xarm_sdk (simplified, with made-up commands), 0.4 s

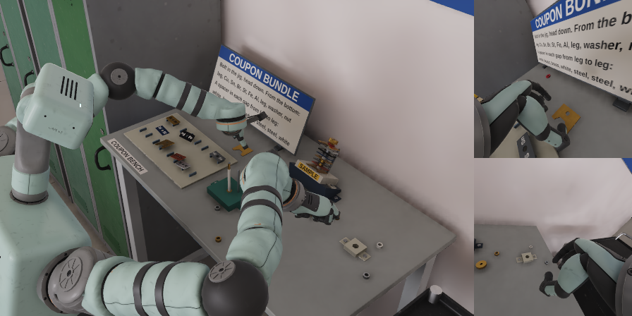R 570 -309 156, 29 24 -93, 65 -76 0, 12, tips 14 22 90, 14 57 91, 5 37 62. L 722 142 29, 33 -8 -94, -23 -97 0, 34, tips 13 -7 93, 13 -71 94, 5 -37 62. Base. Camera -45 -854 937, 48 63 -61, 80 -60 0
right.set_servo_cartesian([570.3, -309.4, 156.5, 179.8, -22.3, 40.3])
right.set_gripper_position(126)
right.move_thumb(14.2, 22.1, 90.2)
right.move_index(14.2, 56.8, 91.5)
right.move_middle(5.4, 36.6, 62.0)
left.set_servo_cartesian([722.4, 141.5, 29.2, -179.9, -19.8, -13.2])
left.set_gripper_position(358)
left.move_thumb(12.8, -7.4, 92.5)
left.move_index(12.8, -71.4, 93.7)
left.move_middle(5.3, -36.5, 62.4)
base.move(0.0, 0.0, 0.0)

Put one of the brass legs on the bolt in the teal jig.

right.set_servo_cartesian([570.2, -309.1, 156.6, 179.8, -22.3, 40.3])
right.set_gripper_position(125)
right.move_thumb(14.3, 21.5, 90.5)
right.move_index(14.4, 56.9, 91.4)
right.move_middle(5.5, 36.6, 62.1)
left.set_servo_cartesian([718.3, 140.7, 32.3, -179.8, -24.8, -0.4])
left.set_gripper_position(362)
left.move_thumb(12.7, -7.1, 92.5)
left.move_index(12.9, -71.6, 93.7)
left.move_middle(5.3, -36.5, 62.8)
